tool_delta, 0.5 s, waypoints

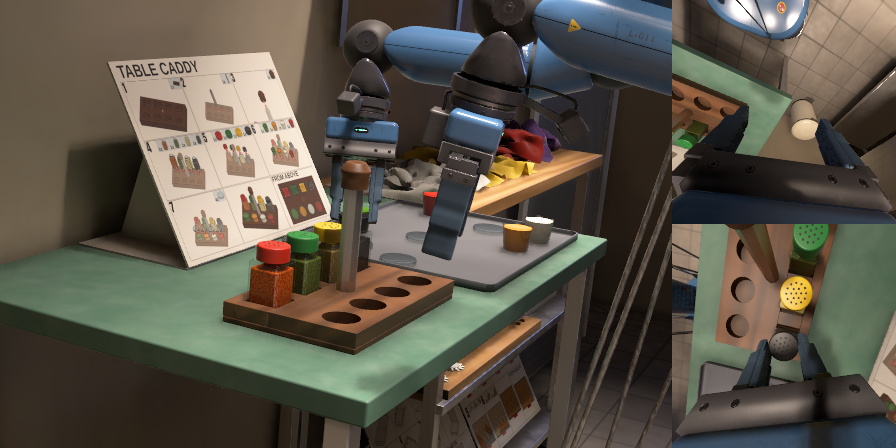R 50 323 1456, -2 96 -29, -100 0 9, 39. L 127 248 1061, -17 98 3, -20 0 -98, 94. Base. Camera 422, 2 23 97, 100 -8 0

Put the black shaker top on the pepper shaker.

R501497502464500620494 L499500500 B500500500
